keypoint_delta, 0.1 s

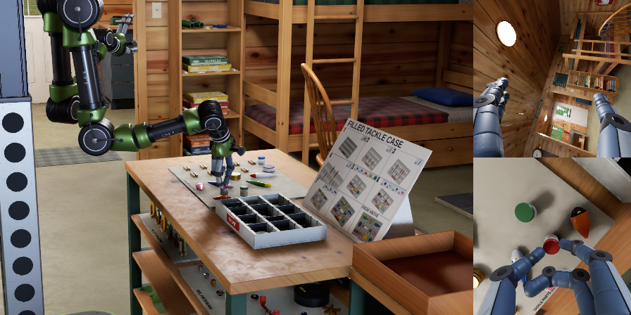R -36 670 2168, -1 100 -3, -52 -3 -86, 1, tips 0 -20 146, 12 18 147, -12 -22 97. L -421 285 2962, 35 -29 89, 10 96 27, 126, tips 0 75 145, 12 -74 147, -12 -74 147. Base. Camera 718, 0 26 97, 100 -1 0

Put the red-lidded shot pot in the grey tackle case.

R501483500497499497502499505t500502499i500496498m500500500 L500500500500500500500500500i500500500m500500500 B500500500
